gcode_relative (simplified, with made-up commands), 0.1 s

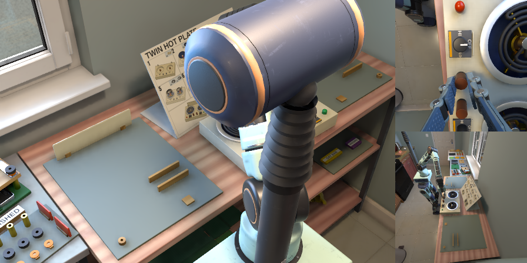R 345 -414 100, 0 0 -100, 98 20 0, 22. Base. Camera -345 502 1085, 58 -47 -67, -64 -77 -1

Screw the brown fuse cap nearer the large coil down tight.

G91 G1 X0.0 Y0.0 Z0.0 A0.1 B0.0 C-11.9 S17.7
